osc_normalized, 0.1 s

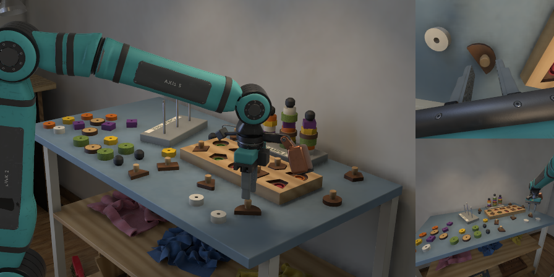R 638 -146 880, 0 0 -100, 64 77 0, 36. Camera 119 -1398 1512, 29 89 -34, 95 -31 1

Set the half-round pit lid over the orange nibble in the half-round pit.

[0.001, 0.001, -0.043, 0.000, 0.000, 0.000, 0.35]
